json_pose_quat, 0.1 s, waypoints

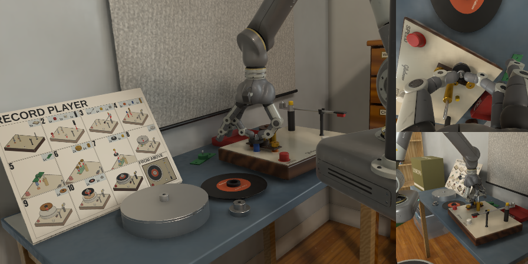R 496 133 93, 4 3 -100, 70 71 5, 10, tips 0 -19 158, 30 103 173, 0 14 160, -30 99 174. Base. Camera -485 604 390, 93 -28 -24, -31 -95 -9
{"arm": {"position": [0.496, 0.133, 0.093], "rotation": [0.010, 0.382, 0.924, 0.023], "gripper": 0.010, "thumb": [0.000, -0.019, 0.158], "index": [0.030, 0.103, 0.173], "middle": [0.000, 0.014, 0.160], "ring": [-0.030, 0.099, 0.174]}, "base": [0.000, 0.000, 0.000]}

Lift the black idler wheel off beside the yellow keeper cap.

{"arm": {"position": [0.496, 0.134, 0.124], "gripper": 0.000, "thumb": [0.000, -0.012, 0.155], "index": [0.030, 0.097, 0.176], "middle": [0.000, 0.002, 0.153], "ring": [-0.030, 0.096, 0.175]}}
